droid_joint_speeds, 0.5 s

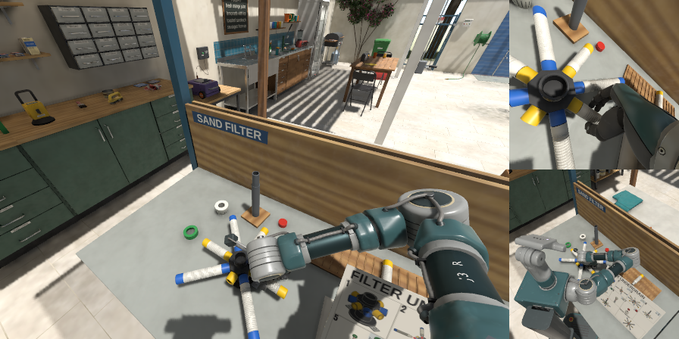R joints 77 40 -109 124 49 -89 132, 399 -89 71, -20 16 -97, 74 -63 -25, 29, tips 14 26 124, 23 70 126, 6 70 125, -10 43 56, -22 42 51. Torso joints 809. Base. Camera 139 -16 684, 79 -11 -61, -14 -99 0

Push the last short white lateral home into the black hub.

[0.28, 0.28, 0.04, 0.16, 0.15, 0.07, -0.44, 0.70, 0.000, 0.000, 0.000, 0.000, 0.000, 0.000, 0.000, 0.000, 0.000, 0.001, -0.006, 0.018, 0.000, -0.005, 0.013, 0.000, 0.000, 0.000, 0.000]
